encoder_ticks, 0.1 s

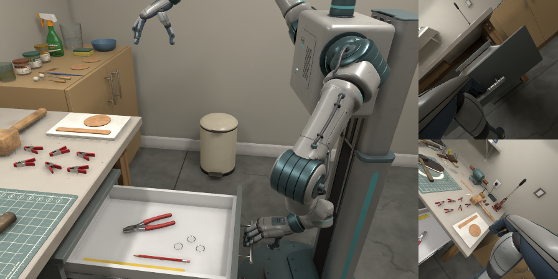R joints 152 42 41 103 -57 -62 60, 576 -166 564, 0 0 -100, 100 10 0, 93, tips 15 -10 122, 21 103 119, 4 105 123, -13 105 119, -28 101 98. L joints 49 39 31 106 -72 101 -70, 236 167 9, 28 -5 -96, -95 14 -28, 75, tips 15 -3 122, 21 -93 122, 4 -93 123, -13 -93 119, -28 -93 103. Torso joints 727. Camera 420 909 798, -2 -87 -49, -100 2 1
3774,2524,2513,3225,1394,1338,2736,93,15,-10,122,21,103,119,4,105,123,-13,105,119,-28,101,98,2601,2494,2404,3252,1225,3196,1256,75,15,-3,122,21,-93,122,4,-93,123,-13,-93,119,-28,-93,103,727

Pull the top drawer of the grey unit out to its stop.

3775,2524,2513,3226,1394,1337,2736,93,15,-10,122,21,103,119,4,105,123,-13,105,119,-28,101,98,2639,2528,2386,3324,1211,3211,1217,70,15,-3,122,21,-83,124,4,-92,123,-13,-93,119,-28,-92,103,727
